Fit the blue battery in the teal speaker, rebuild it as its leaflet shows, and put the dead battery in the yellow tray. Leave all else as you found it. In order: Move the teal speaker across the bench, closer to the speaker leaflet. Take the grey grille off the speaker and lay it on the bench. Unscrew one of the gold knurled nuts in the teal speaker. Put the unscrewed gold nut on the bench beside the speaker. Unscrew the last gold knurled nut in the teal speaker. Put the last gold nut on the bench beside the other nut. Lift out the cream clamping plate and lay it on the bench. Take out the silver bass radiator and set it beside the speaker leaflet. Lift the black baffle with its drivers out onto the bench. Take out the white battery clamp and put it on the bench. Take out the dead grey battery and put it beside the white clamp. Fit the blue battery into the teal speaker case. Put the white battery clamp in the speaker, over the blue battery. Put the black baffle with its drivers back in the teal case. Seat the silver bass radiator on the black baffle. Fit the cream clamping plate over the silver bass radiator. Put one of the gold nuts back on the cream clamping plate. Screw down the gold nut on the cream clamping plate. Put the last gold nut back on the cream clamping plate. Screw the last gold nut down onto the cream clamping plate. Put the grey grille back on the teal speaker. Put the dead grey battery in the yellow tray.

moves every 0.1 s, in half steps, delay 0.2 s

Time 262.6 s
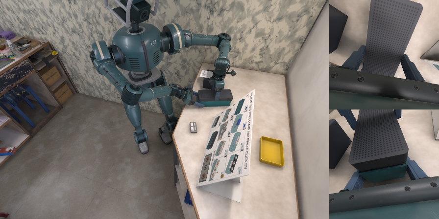C548 R552699450588548499499500400080e455638405 L569686449500600500498500400079e588638522

hold
R500506500 L500486500
R500502500 L500474500
R500500500 L500480500
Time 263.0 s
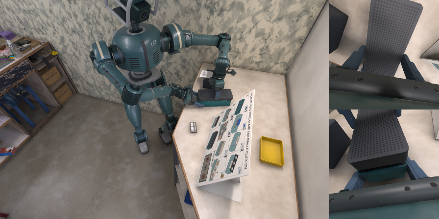C548 R552699450588548499499500400080e455637405 L569686449500600500498500400079e588638522

L500492500
hold
hold
L497508500500498500500
